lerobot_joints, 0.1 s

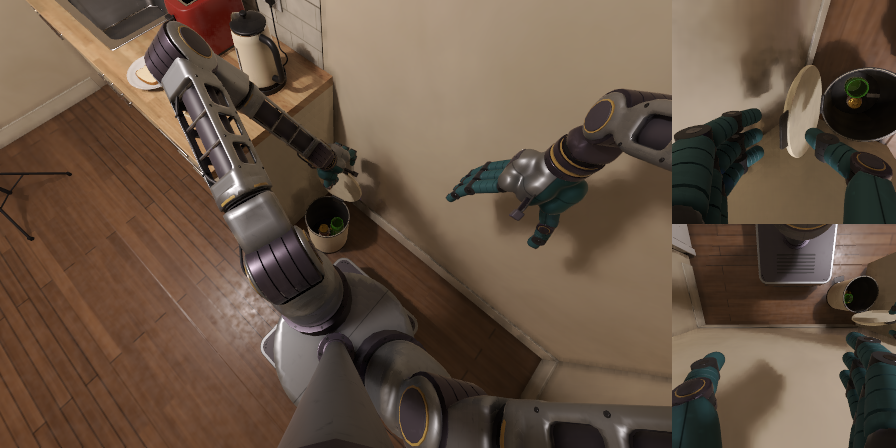R joints -28 17 -9 118 -21 54 -57, 525 -83 1033, 0 0 -100, 0 100 0, 202, tips 0 -119 232, 37 116 235, 0 116 235, -37 116 235. L joints 72 51 33 127 27 -35 -78, 531 493 631, 44 10 -89, -87 -21 -45, 73, tips 0 51 232, 37 -50 234, 0 -50 235, -37 -49 235. Torso joints 23. Camera 15 40 1699, 26 25 -93, 68 -73 0
{"right_j1.pos": -27.5, "right_j2.pos": 16.9, "right_j3.pos": -8.6, "right_j4.pos": 117.9, "right_j5.pos": -20.5, "right_j6.pos": 53.9, "right_j7.pos": -57.5, "right_grip.pos": 100, "right_thumb_x.pos": 0.0, "right_thumb_y.pos": -119.1, "right_thumb_z.pos": 232.1, "right_index_x.pos": 36.8, "right_index_y.pos": 116.4, "right_index_z.pos": 234.7, "right_middle_x.pos": 0.0, "right_middle_y.pos": 116.4, "right_middle_z.pos": 234.7, "right_ring_x.pos": -36.8, "right_ring_y.pos": 116.4, "right_ring_z.pos": 234.7, "left_j1.pos": 71.6, "left_j2.pos": 50.8, "left_j3.pos": 32.5, "left_j4.pos": 127.5, "left_j5.pos": 27.4, "left_j6.pos": -34.6, "left_j7.pos": -77.7, "left_grip.pos": 36, "left_thumb_x.pos": 0.0, "left_thumb_y.pos": 51.4, "left_thumb_z.pos": 231.8, "left_index_x.pos": 36.8, "left_index_y.pos": -49.5, "left_index_z.pos": 234.4, "left_middle_x.pos": 0.0, "left_middle_y.pos": -49.6, "left_middle_z.pos": 234.6, "left_ring_x.pos": -36.8, "left_ring_y.pos": -49.4, "left_ring_z.pos": 234.5, "t1.pos": 22.7}

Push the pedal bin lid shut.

{"right_j1.pos": -27.5, "right_j2.pos": 16.9, "right_j3.pos": -8.5, "right_j4.pos": 118.0, "right_j5.pos": -20.5, "right_j6.pos": 53.9, "right_j7.pos": -57.4, "right_grip.pos": 100, "right_thumb_x.pos": 0.0, "right_thumb_y.pos": -119.0, "right_thumb_z.pos": 232.1, "right_index_x.pos": 36.8, "right_index_y.pos": 116.3, "right_index_z.pos": 234.7, "right_middle_x.pos": 0.0, "right_middle_y.pos": 116.3, "right_middle_z.pos": 234.7, "right_ring_x.pos": -36.8, "right_ring_y.pos": 116.3, "right_ring_z.pos": 234.7, "left_j1.pos": 74.2, "left_j2.pos": 55.6, "left_j3.pos": 32.6, "left_j4.pos": 126.8, "left_j5.pos": 21.7, "left_j6.pos": -37.5, "left_j7.pos": -76.9, "left_grip.pos": 38, "left_thumb_x.pos": 0.0, "left_thumb_y.pos": 54.0, "left_thumb_z.pos": 231.8, "left_index_x.pos": 36.9, "left_index_y.pos": -51.0, "left_index_z.pos": 234.4, "left_middle_x.pos": 0.0, "left_middle_y.pos": -51.1, "left_middle_z.pos": 234.6, "left_ring_x.pos": -36.9, "left_ring_y.pos": -51.7, "left_ring_z.pos": 234.5, "t1.pos": 22.9}
